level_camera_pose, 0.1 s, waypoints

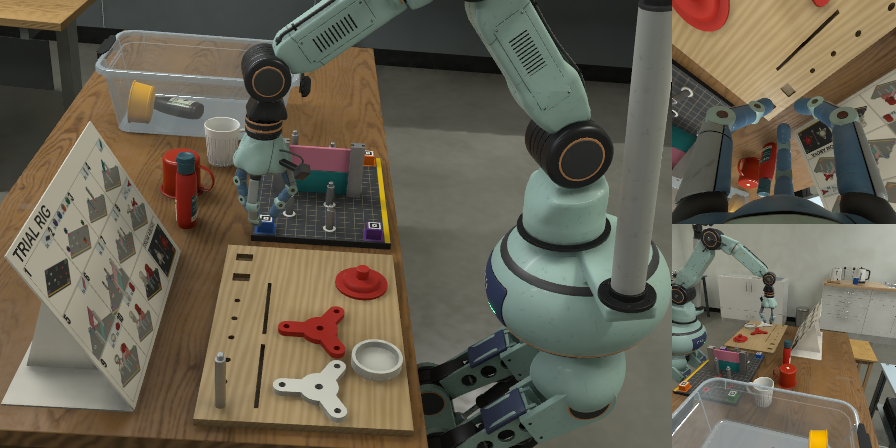R -74 697 1165, 0 100 1, -95 0 -32, 29, tips 0 -23 147, 19 11 147, -20 11 147. Base. Camera 862, 4 52 85, 100 -8 0
R482674541500600501405500468029t500500500i500500500m500500500 B500500500

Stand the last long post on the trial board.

R479675516499600500405500467030i501500500 B501500500
